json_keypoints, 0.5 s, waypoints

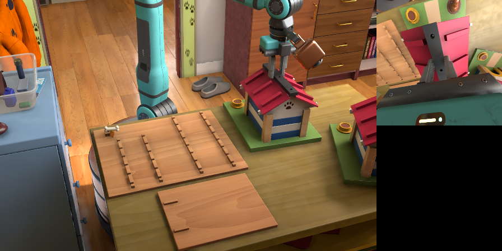R 568 192 198, 0 1 -100, 22 98 1, 25. Camera 1525 -630 839, -73 39 -56, 47 88 -1
{"arm": {"points": [567.6, 191.1, 317.6, 562.8, 169.7, 197.4, 572.8, 213.8, 197.7]}}

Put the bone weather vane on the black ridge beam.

{"arm": {"points": [566.7, 191.4, 325.2, 560.7, 163.7, 205.0, 573.5, 220.6, 205.4]}}
